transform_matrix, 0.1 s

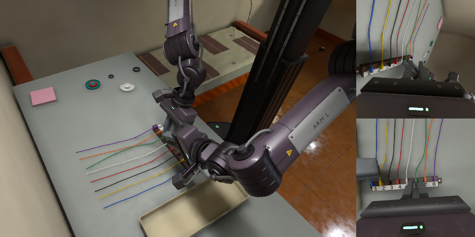R 476 103 34, 34 6 -94, 10 -99 -3, 14. L 509 166 101, 13 -85 -52, 24 -48 84, 16. Camera 727 501 613, -40 -56 -73, -86 51 8
right matrix: 0.937 0.097 0.337 0.476 0.082 -0.995 0.059 0.103 0.341 -0.028 -0.940 0.034; gripper: 0.014
left matrix: 0.962 0.237 0.132 0.509 0.235 -0.480 -0.846 0.166 -0.137 0.845 -0.517 0.101; gripper: 0.016

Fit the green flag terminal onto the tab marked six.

right matrix: 0.936 0.097 0.337 0.474 0.083 -0.995 0.056 0.101 0.341 -0.024 -0.940 0.033; gripper: 0.019
left matrix: 0.962 0.237 0.132 0.508 0.235 -0.480 -0.846 0.165 -0.137 0.845 -0.517 0.101
